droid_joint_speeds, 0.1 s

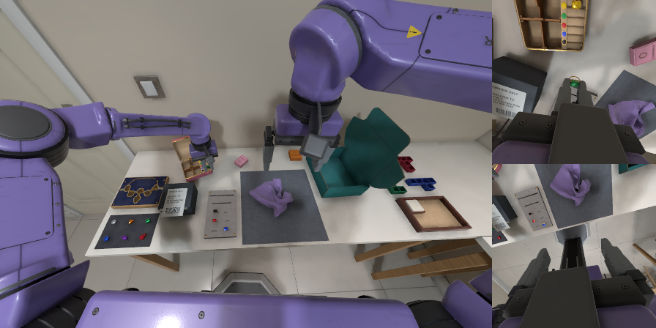R joints 148 36 72 112 102 112 -147, 347 -88 380, 0 0 -100, 0 -100 0, 94. L joints 121 26 41 90 -38 -71 81, 544 169 109, -1 0 -100, 31 -95 0, 15. Torso joints 737. Base. Camera 126 2 645, 63 2 -77, 3 -100 0

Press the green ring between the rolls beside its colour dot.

[0.01, 0.01, 0.00, 0.00, 0.00, 0.01, -0.01, 0.00, -0.45, -0.21, 0.05, -1.10, 0.31, -0.29, -0.32, 1.00, -0.002, 0.000, 0.000, 0.00]
